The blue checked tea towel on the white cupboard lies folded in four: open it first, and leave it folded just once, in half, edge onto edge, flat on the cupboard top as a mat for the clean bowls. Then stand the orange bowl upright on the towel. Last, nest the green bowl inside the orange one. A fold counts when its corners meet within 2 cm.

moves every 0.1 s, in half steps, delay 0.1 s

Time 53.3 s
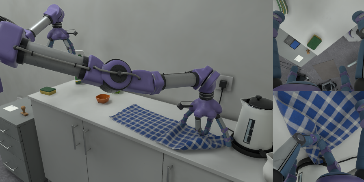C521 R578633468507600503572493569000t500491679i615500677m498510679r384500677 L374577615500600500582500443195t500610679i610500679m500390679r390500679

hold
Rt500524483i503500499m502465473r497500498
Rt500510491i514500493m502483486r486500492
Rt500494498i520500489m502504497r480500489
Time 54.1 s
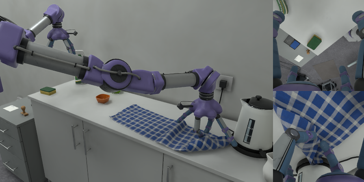C521 R578633468508600503572493569024t500477679i643500660m500521679r358500661 L374577615500600500582500443195t500610679i610500679m500390679r390500679

Rt500501500m500501500r496500496
R496496507m500499500
R490492518499500502500
R483484528499500504500
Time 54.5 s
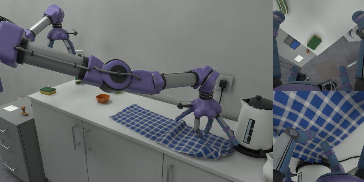C521 R577632471507600503572493569024t500478679i646500658m500522679r355500658 L374577615500600500582500443195t500610679i610500679m500390679r390500679

R477476539498500506500
R470470541496500507500
R464464541495500509500
R466460535497500510500
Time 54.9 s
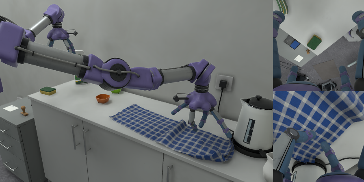C521 R571627478503600501572498569024t500478679i646500658m500522679r354500658 L374578615500600500582500443195t500610679i610500679m500390679r390500679

R468462530
R471468526
R474474521
R483480515
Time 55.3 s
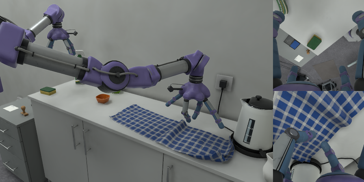C521 R565619483501600500573500569024t500478679i646500658m500522679r354500657 L374577615500600500582500443195t500610679i610500679m500390679r390500679

hold
hold
hold
R489508515
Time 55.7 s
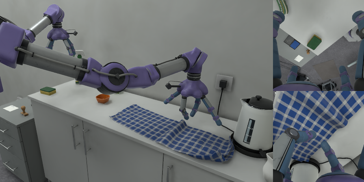C521 R564618484500600500573500569024t500478679i646500658m500522679r354500657 L374577615500600500582500443195t500610679i610500679m500390679r390500679

R475516532
R461526551
R451534562
R444540572
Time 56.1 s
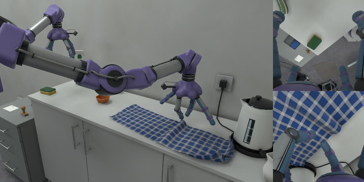C521 R555624496500600500573500569024t500478679i646500658m500522679r354500657 L374577615500600500582500443195t500610679i610500679m500390679r390500679

R442542576
R443540574
R447540567
R462540547
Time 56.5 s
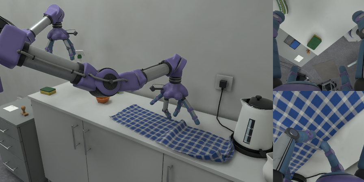C521 R544633510500600500573500569024t500478679i646500658m500522679r354500657 L374577615500600500582500443195t500610679i610500679m500390679r390500679

R481542526
R493540508
R494536505
R484522516500498500500
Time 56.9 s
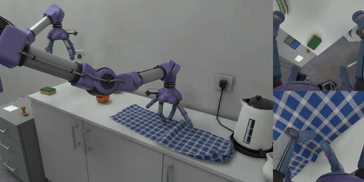C521 R542640513500600500573500569024t500478679i646500658m500522679r354500657 L374577615500600500582500443195t500610679i610500679m500390679r390500679

R471510531500494500500
R460504540500492500500
R458504541500492500500
R458502541500492500500m501502501
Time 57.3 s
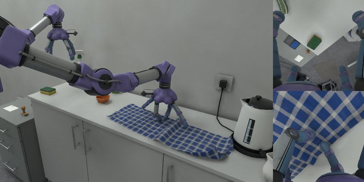C521 R535641520500600500569500572022t500478679i646500658m499520678r354500657 L374577615500600500582500443195t500610679i610500679m500390679r390500679

R457502543500490500500
R458502541500490500500
R460498540500492500500m502503501
R470472528
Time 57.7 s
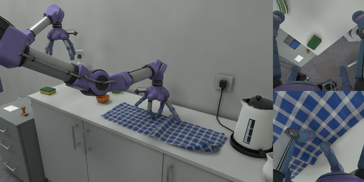C521 R525641529500600500564500577023t500478679i646500658m500521678r354500657 L374577615500600500582500443195t500610679i610500679m500390679r390500679

R485444514500498500500m502503501
R497438503m500501500
R500450500m499499500
R500470500
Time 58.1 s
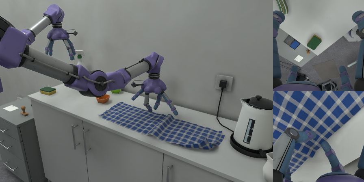C521 R524630530501600500564499577025t500478679i646500658m501523679r354500657 L374577615500600500582500443195t500610679i610500679m500390679r390500679

hold
hold
hold
R516500484499490502500
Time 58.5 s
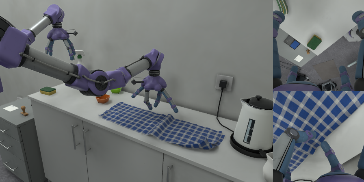C521 R524629530500600500563500577024t500478679i646500658m500522679r354500657 L374577615500600500582500443195t500610679i610500679m500390679r390500679

R529498467500480500500
R543498451500470500500
R549498444500464500500
R555496440500462500500
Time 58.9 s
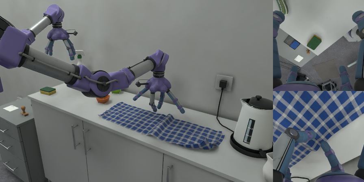C521 R534628520500600500544500590024t500478679i646500658m500522679r354500657 L374577615500600500582500443195t500610679i610500679m500390679r390500679

R555498438500462500500
R553498437500462500500
R553498437500462500500
R553498439500462500500
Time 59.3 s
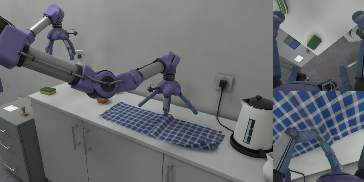C521 R544628508500600500521500598024t500478679i646500658m500522679r354500657 L374577615500600500582500443195t500610679i610500679m500390679r390500679

R555496440500462500500
R555496438501462498500
R555496438501462498500
R553498437500462500500
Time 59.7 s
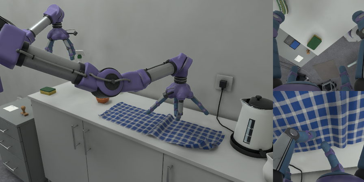C521 R555627495500600500492500600024t500478679i646500658m500522679r354500657 L374577615500600500582500443195t500610679i610500679m500390679r390500679

R555498440500462500500
R555496440501462498500
R555496440501462498500
R555496440499464496500
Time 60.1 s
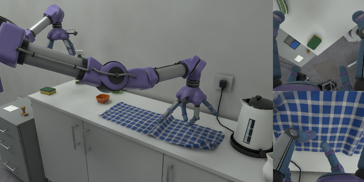C521 R566627482499600500465499594024t500478679i646500658m500522679r354500657 L374577615500600500582500443195t500610679i610500679m500390679r390500679

R552498441500464492500
R552498441502464488500
R550498442502464488500
R543498451502468488500
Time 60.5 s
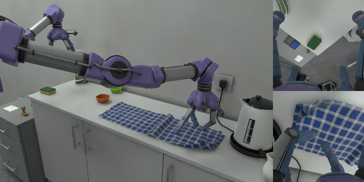C521 R579626469506600502439502579024t500478679i646500658m500522679r354500657 L374577615500600500582500443195t500610679i610500679m500390679r390500679

R535498461501476490500
R522500477500486494500
R509498492
hold
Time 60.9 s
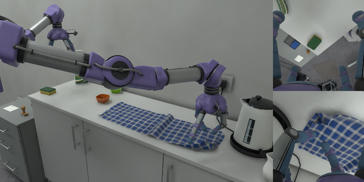C521 R582626465509600503432504574024t500478679i646500658m500522679r354500657 L374577615500600500582500443195t500610679i610500679m500390679r390500679

hold
hold
R487510508499504504500
R472518516498508508500
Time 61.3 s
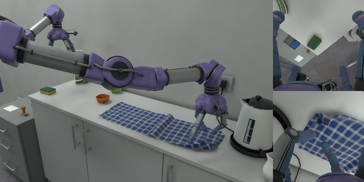C521 R582626465509600503433504574024t500478679i646500658m500522679r354500657 L374577615500600500582500443195t500610679i610500679m500390679r390500679

R462528520497508510500
R462532515497508510500
R470536503499506510500
R478538489
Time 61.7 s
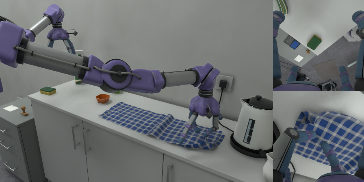C521 R574633468502600501437501578024t500478679i646500658m500522679r354500657 L374577615500600500582500443195t500610679i610500679m500390679r390500679

R485528474499502504500
R488518465
R491508462
R490506457
